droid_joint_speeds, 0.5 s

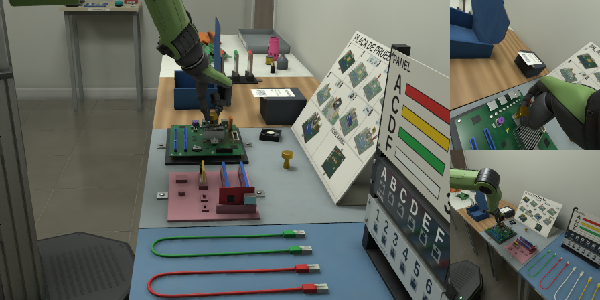R joints -53 102 120 -24 94, 377 -353 871, -2 0 -100, 98 18 -2, 7, tips 10 32 125, 21 64 125, 7 44 70, -10 41 63. Torso joints 729. Base. Camera -95 -1434 1273, 39 83 -39, 91 -42 2

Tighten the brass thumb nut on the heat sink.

[0.00, 0.00, 0.00, 0.00, 0.00, 0.87, -0.002, -0.037, 0.008, -0.009, 0.038, 0.009, 0.000, 0.000, 0.000, 0.000, 0.000, 0.000, 0.000, 0.000, 0.000, 0.000]
